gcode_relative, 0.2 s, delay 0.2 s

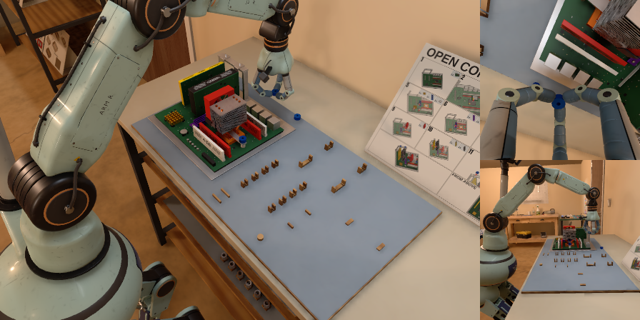R 562 45 98, 1 0 -100, 2 100 0, 14, tips 0 -16 131, 12 6 132, -13 7 132. Base. Camera -37 -581 726, 42 56 -71, 78 -63 -4

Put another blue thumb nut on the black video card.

G91 G1 X0.5 Y32.9 Z11.4 A-0.2 B-0.1 C20.1 S0.2
